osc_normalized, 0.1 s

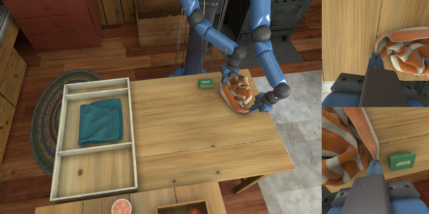R 385 195 61, 8 -12 -99, 34 -93 14, 3. L 564 363 61, -5 -29 -96, -94 -30 14, 3. Base. Camera 1287 -20 1107, -52 -11 -85, -20 98 0

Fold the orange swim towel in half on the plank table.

[-0.001, -0.001, 0.056, -0.004, 0.004, 0.000, 1.00, 0.000, 0.001, 0.055, 0.000, 0.000, 0.000, 0.91, 0.000, 0.000, 0.000]
